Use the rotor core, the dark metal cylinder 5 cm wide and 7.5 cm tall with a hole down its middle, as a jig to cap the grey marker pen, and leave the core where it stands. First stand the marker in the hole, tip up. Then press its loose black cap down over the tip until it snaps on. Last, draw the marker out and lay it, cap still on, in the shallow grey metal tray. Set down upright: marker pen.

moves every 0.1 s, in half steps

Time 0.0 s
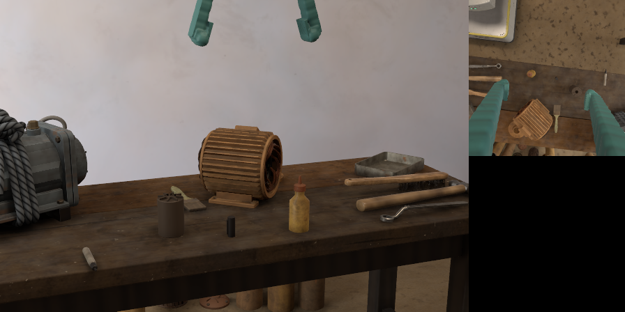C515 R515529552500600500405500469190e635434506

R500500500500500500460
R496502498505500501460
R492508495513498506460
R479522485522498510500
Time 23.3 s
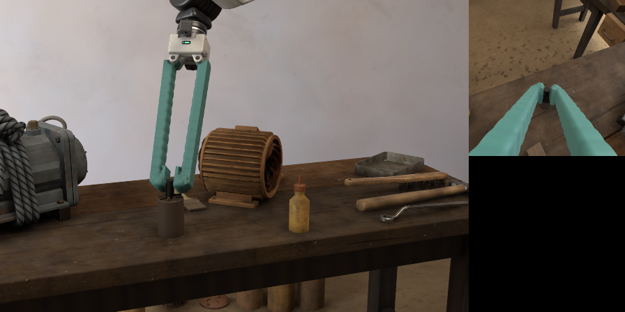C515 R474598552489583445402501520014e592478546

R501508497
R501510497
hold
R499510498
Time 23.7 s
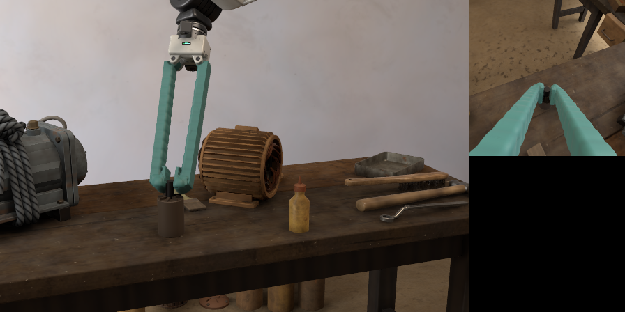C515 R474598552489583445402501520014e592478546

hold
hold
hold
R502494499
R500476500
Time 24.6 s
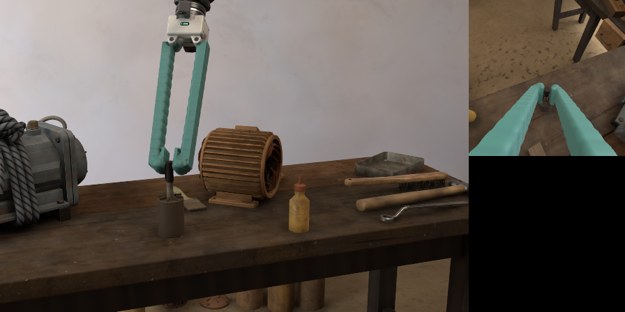C515 R474588552490583445402501520014e594475545

R508402505503502498500
R513396511508502498500
R530398522516504492500
R547408535523508488500
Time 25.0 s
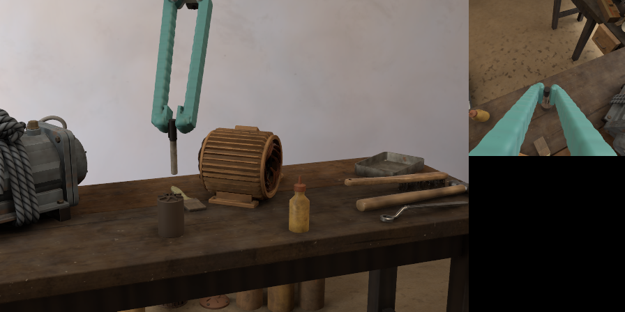C515 R477565554491587451402502522014e598469541

R564426548528510485500
R576442559528508485500
R582460565528506485500
R586472569527506486500
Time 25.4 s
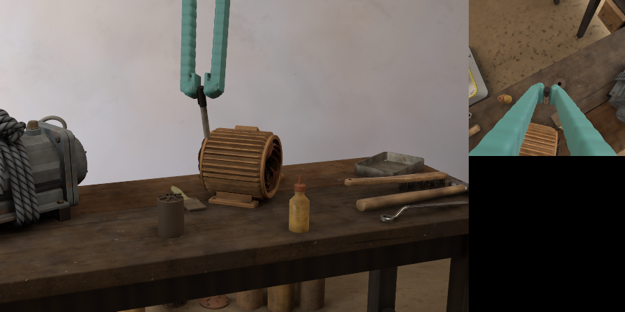C515 R491553565496595469405506529014e607458535

R589484570527508486500
R592492571525508487500
R592500571524506486500
R592506571522504487500
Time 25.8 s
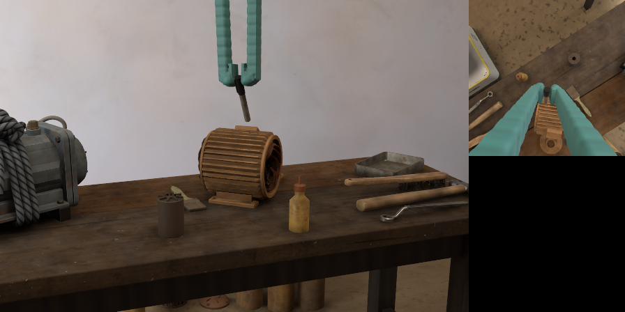C515 R510550580503599484407508536014e618449531

R589514570522504487500
R591516569522506489500
R589520570522506489500
R589522570522506489500
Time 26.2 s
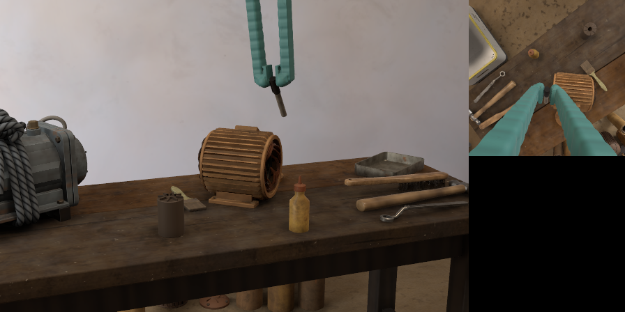C515 R527553592508600496409509540014e628443528

R587526567522506489500
R589530566522504489500
R587532567521504488500
R587536567521506488500
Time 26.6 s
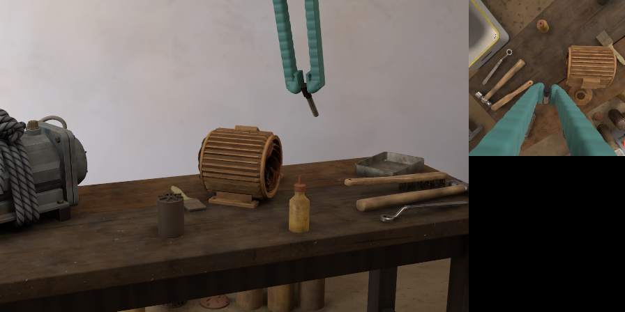C515 R545558606515598509411509545014e636438525

R584538566522506489500
R586540565520504490500
R583544564520504490500
R583546564522506489500
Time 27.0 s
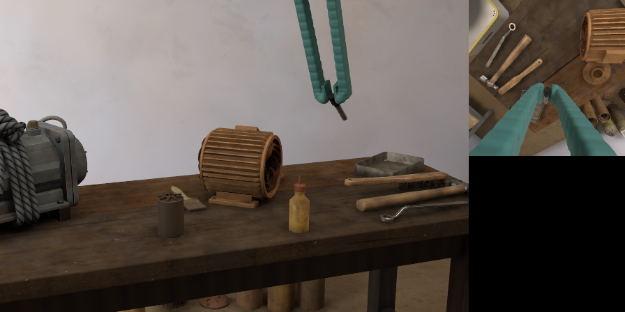C515 R565567621523595522414509550014e642435525

R582548563522506489500
R581552561522506489500
R578556560523506488500
R577560558525506487500
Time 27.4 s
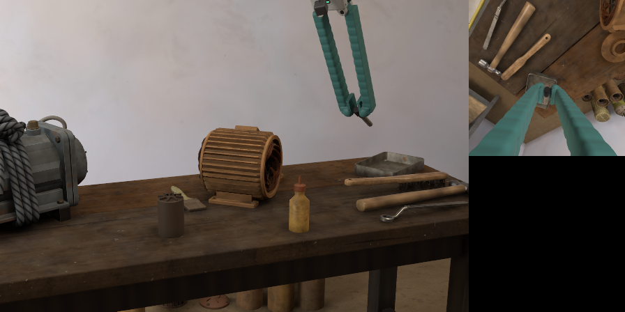C515 R582577634531589535417507555014e644435525

R574566556525508487500
R570570554527508486500
R564578548528508485500
R555582541530510484500
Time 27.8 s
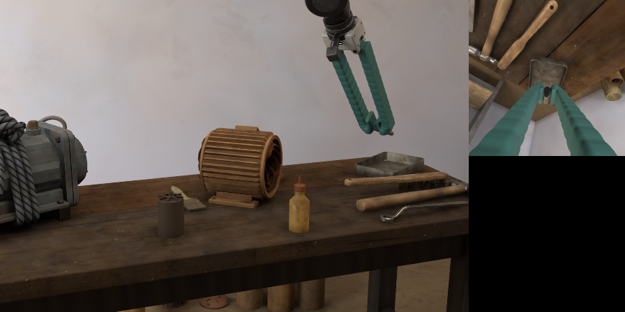C515 R596591645541578548421504561014e639438530

R538574528528508485500
R520558514523506488500
R507534503513504494500
hold
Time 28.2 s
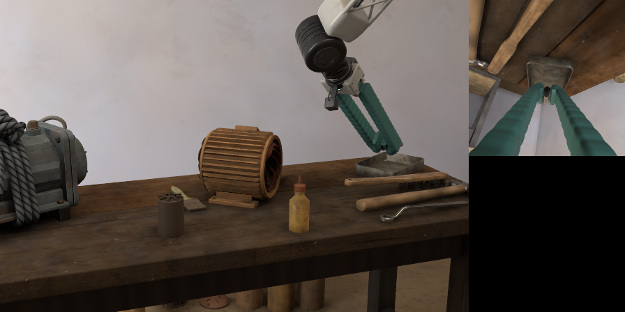C515 R601603649549565558424500565014e627446534

hold
hold
R503500501500500500500
hold
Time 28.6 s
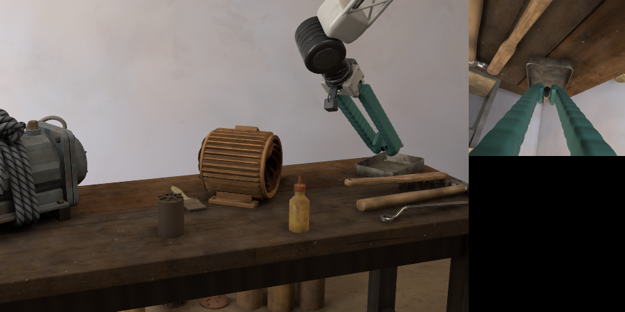C515 R602603649549566557424500565014e627446534

R500506500
R498514497497502502500
R497530495495502503500
R496548493496502505500
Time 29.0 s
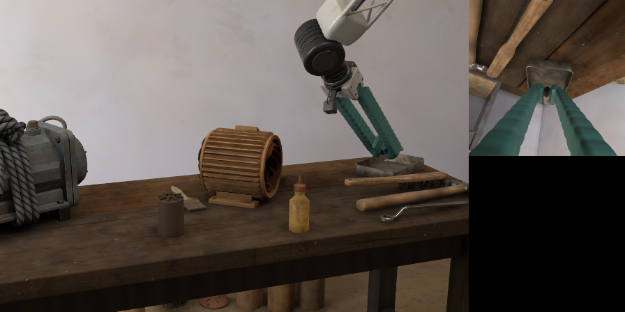C515 R601606648549567555425500566014e626447536

R499552494
R500540496
R499526498498500501500
R500514500
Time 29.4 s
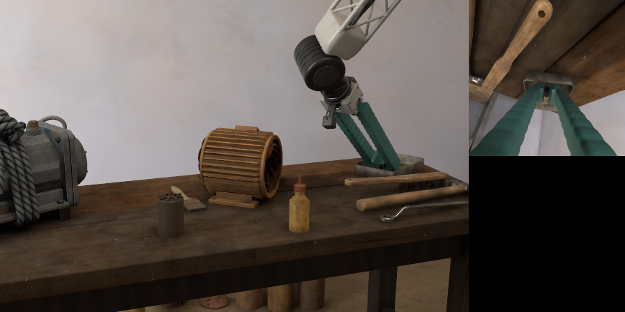C515 R601615647549568555425500566014e622450538

R500506500498500501512
hold
R500500500
hold
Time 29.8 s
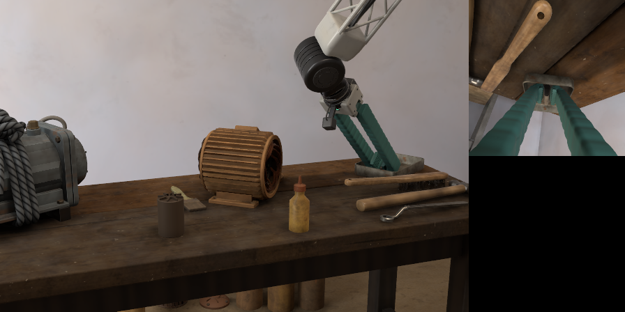C515 R601616647548569554425500566022e622450539

hold
hold
hold
hold
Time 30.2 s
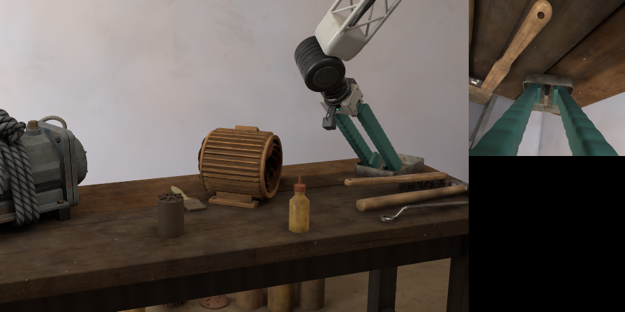C515 R601616647548569554425500566027e622450539

R499480498
R497458495
R491436489
R486430485
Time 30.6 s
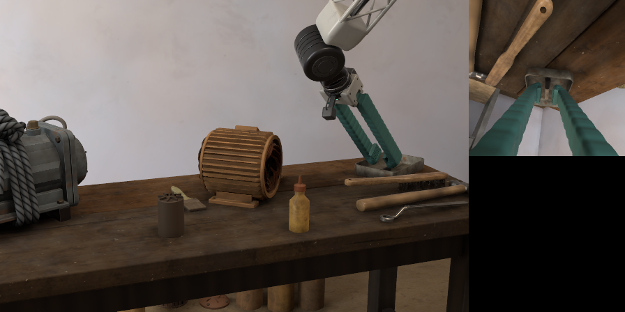C515 R600609646548569554425500566027e625447535

R482426478
R480428475
R478440476
R482456478
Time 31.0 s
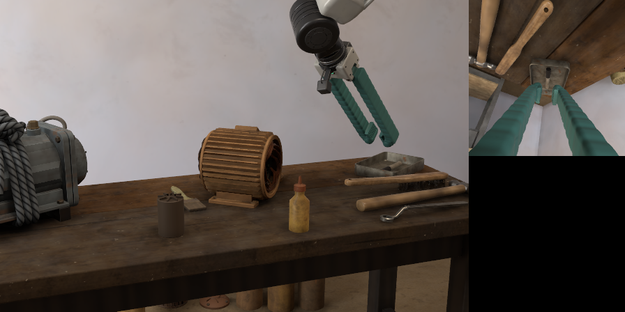C515 R596594641548569554425500566027e630442528

R488476488
R495490496
hold
hold
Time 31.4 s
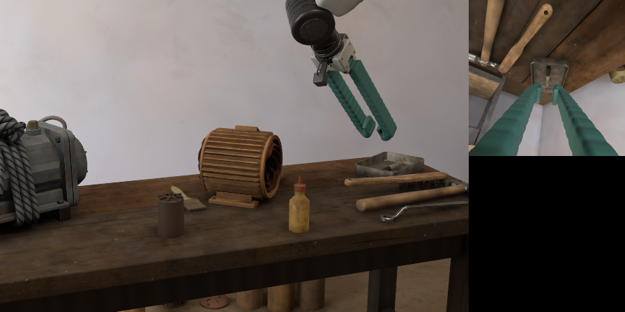C515 R594591640548569554425500566027e630441527

hold
hold
hold
hold
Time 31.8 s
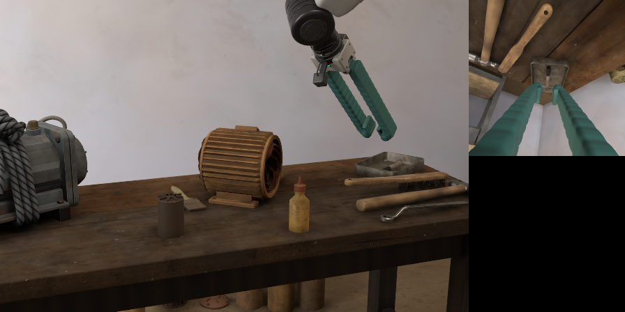C515 R594591640548569554425500566027e630441527

hold
hold
hold
hold
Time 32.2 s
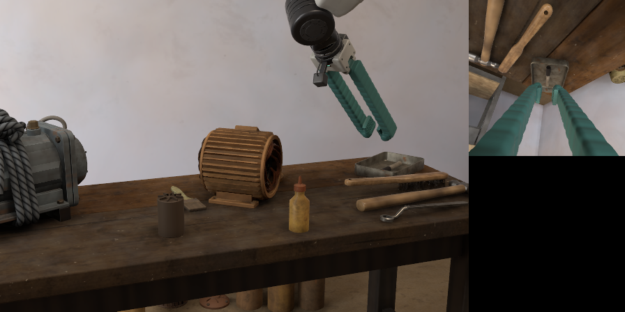C515 R594591640548569554425500566027e630441527

done
